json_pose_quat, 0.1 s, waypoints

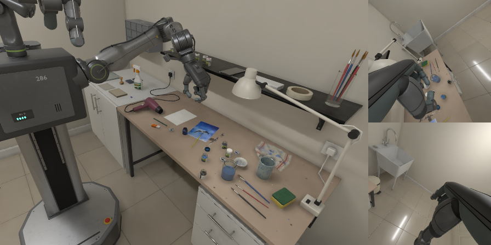R 710 29 744, 0 0 -100, 100 0 0, 80, tips 18 -13 147, 19 119 149, 7 52 88, -12 48 79, -25 47 71. L 478 538 399, -16 6 -99, -97 -18 15, 8, tips 21 -37 128, 21 -75 130, 8 -52 88, -11 -48 78, -25 -46 71. Camera 1072 -53 795, -63 58 -53, 65 76 6
{"right": {"position": [0.710, 0.029, 0.744], "rotation": [0.000, -0.707, -0.707, 0.001], "gripper": 0.080, "thumb": [0.018, -0.013, 0.147], "index": [0.019, 0.119, 0.149], "middle": [0.007, 0.052, 0.088], "ring": [-0.012, 0.048, 0.079], "little": [-0.025, 0.047, 0.071]}, "left": {"position": [0.478, 0.538, 0.399], "rotation": [0.029, 0.762, -0.641, -0.081], "gripper": 0.008, "thumb": [0.021, -0.037, 0.128], "index": [0.021, -0.075, 0.130], "middle": [0.008, -0.052, 0.088], "ring": [-0.011, -0.048, 0.078], "little": [-0.025, -0.046, 0.071]}}

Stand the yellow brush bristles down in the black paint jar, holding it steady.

{"right": {"position": [0.709, 0.030, 0.743], "gripper": 0.081, "index": [0.019, 0.124, 0.148], "middle": [0.008, 0.052, 0.089], "ring": [-0.012, 0.047, 0.080], "little": [-0.025, 0.047, 0.072]}, "left": {"position": [0.473, 0.550, 0.297], "rotation": [0.026, 0.763, -0.641, -0.081]}}
